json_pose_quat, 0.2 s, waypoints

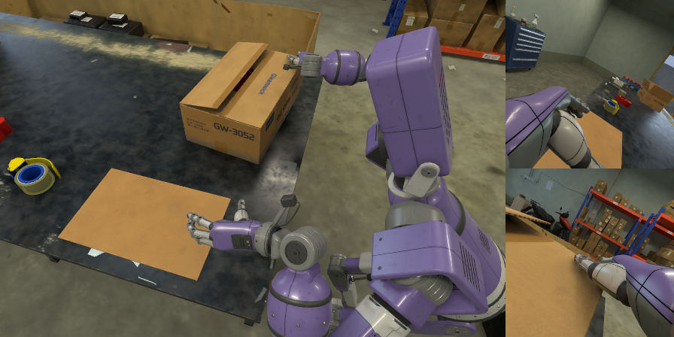R 455 -615 991, 16 -36 -92, 9 -92 38, 11, tips 69 88 86, 30 115 117, 5 113 128, -18 106 122. L 504 171 1111, 57 -67 -47, -77 -63 -4, 96, tips 15 12 123, 21 -106 124, 4 -106 125, -13 -107 122. Camera 333 515 1703, 17 -63 -76, -96 -28 2
{"right": {"position": [0.455, -0.615, 0.991], "rotation": [0.189, 0.978, 0.058, 0.073], "gripper": 0.011, "thumb": [0.069, 0.088, 0.086], "index": [0.030, 0.115, 0.117], "middle": [0.005, 0.113, 0.128], "ring": [-0.018, 0.106, 0.122]}, "left": {"position": [0.504, 0.171, 1.111], "rotation": [0.204, 0.771, -0.378, 0.470], "gripper": 0.096, "thumb": [0.015, 0.012, 0.123], "index": [0.021, -0.106, 0.124], "middle": [0.004, -0.106, 0.125], "ring": [-0.013, -0.107, 0.122]}}

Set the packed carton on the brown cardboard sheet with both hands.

{"right": {"position": [0.445, -0.590, 0.986], "rotation": [0.188, 0.979, 0.041, 0.060], "gripper": 0.000, "thumb": [0.070, 0.086, 0.087], "index": [0.027, 0.093, 0.124], "middle": [0.005, 0.112, 0.128]}}
